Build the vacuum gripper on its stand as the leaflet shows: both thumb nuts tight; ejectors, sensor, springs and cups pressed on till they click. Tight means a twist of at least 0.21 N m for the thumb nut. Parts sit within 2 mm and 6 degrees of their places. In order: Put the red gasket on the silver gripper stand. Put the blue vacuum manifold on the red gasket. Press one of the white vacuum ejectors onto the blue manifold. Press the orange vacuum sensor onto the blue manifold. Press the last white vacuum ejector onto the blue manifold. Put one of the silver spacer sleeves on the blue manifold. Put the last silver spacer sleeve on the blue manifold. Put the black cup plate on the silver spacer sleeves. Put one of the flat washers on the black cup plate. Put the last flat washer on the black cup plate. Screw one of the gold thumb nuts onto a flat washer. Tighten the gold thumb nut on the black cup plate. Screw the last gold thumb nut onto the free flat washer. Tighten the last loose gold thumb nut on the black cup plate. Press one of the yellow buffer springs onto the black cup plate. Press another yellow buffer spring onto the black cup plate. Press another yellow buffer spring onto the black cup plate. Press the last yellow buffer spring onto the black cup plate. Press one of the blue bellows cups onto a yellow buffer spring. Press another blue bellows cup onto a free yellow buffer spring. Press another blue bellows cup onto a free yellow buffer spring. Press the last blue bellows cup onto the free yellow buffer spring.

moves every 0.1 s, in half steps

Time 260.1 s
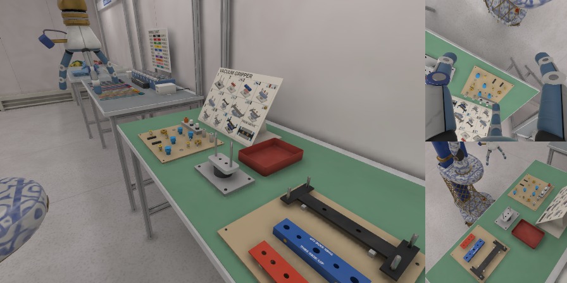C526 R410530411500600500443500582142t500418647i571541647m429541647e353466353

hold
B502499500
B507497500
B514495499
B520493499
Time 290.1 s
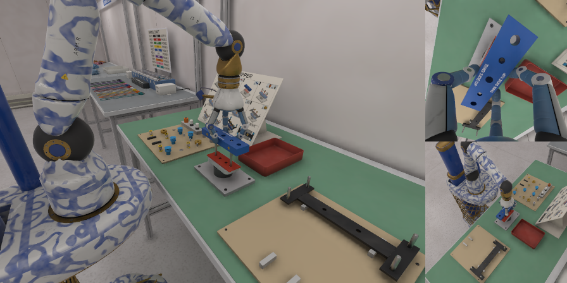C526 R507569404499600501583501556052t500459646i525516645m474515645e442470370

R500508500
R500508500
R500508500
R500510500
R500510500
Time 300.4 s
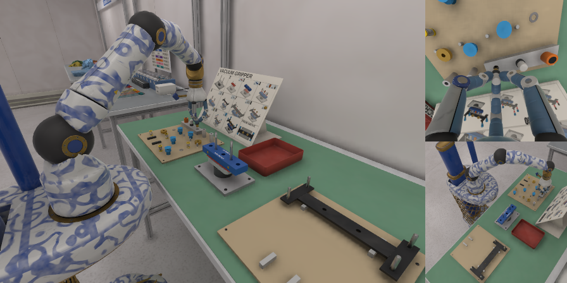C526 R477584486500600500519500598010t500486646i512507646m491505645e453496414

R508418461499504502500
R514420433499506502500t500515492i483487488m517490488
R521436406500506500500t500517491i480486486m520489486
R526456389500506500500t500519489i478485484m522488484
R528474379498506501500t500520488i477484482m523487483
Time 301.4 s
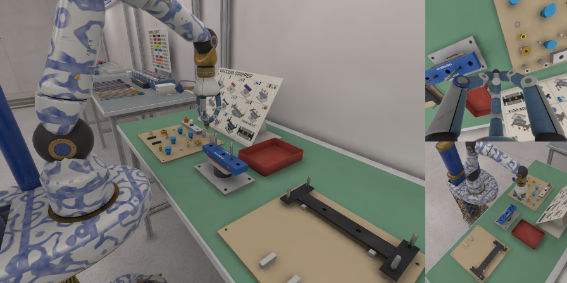C526 R491566431500600501529499596009t500486646i512507646m492505645e441471377

R522506402498506501500
R517510428
R509514459
R505514483t500518490i480485485m519489486
R502508494t500514493i484488489m515492491
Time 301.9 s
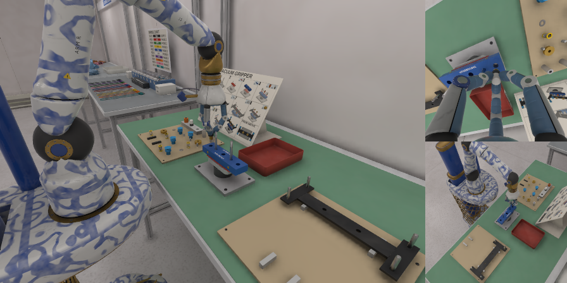C526 R495569418500600500531500595009t500486646i512507646m492505645e438470372

hold
hold
Rm515491490
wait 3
R500502500
R500506500501500502500
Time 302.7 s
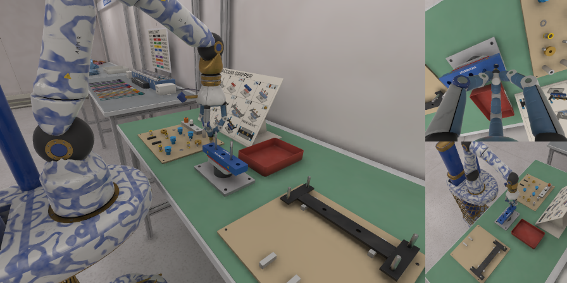C526 R495570417500600500531500595010t500486646i512507646m491505645e438470372

R500508500501500504500
R502510501
R500510500501500502500
R500510500
R500510500t500515492i484487489
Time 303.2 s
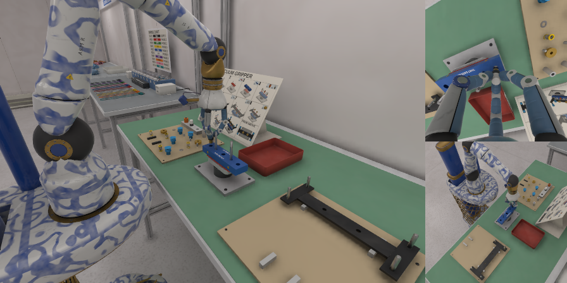C526 R495573417497600500531500595010t500486646i512507646m491505645e440470373

R500510500
R500510500
R500510500
R500510500
R500510500
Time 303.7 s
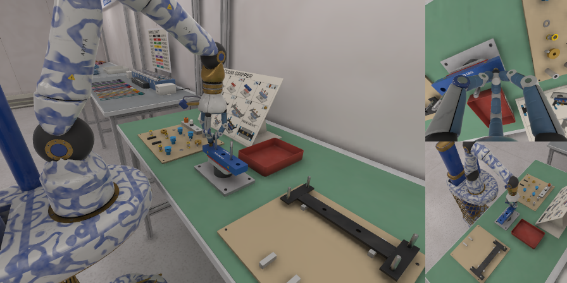C526 R495575417497600500531500595010t500486646i513507646m491505645e442471373

R500510500
R500510500
R500510500
R500510500
R500508500
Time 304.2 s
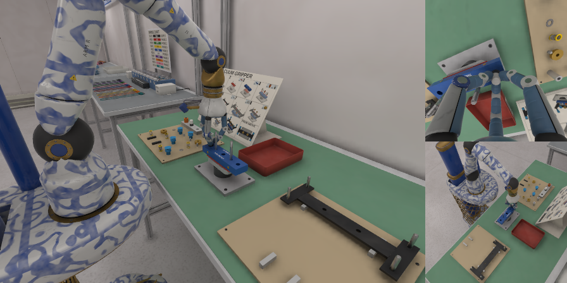C526 R495578417497600500531500595010t500486646i513506646m491505645e443472374

Rm514492491
Rt500517491i482485487m516490489
Rt500519489i480484485m519489487
Rt500521488i477483483m521488485
R500502500499500502500t500511494i488491492m511494493
R500500500t500499500i499500500m499500500
Ri501500500
